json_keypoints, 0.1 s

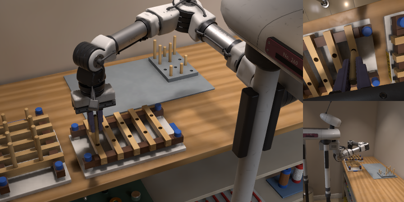R 448 433 127, 0 0 -100, 1 100 0, 11. Base. Camera -469 652 855, 76 -32 -57, -39 -92 0
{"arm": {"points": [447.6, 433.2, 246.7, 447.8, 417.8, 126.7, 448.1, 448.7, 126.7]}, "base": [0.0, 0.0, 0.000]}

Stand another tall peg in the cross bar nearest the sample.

{"arm": {"points": [448.2, 434.4, 241.3, 448.5, 424.2, 121.4, 448.7, 444.2, 121.3]}, "base": [0.0, 0.1, 0.000]}
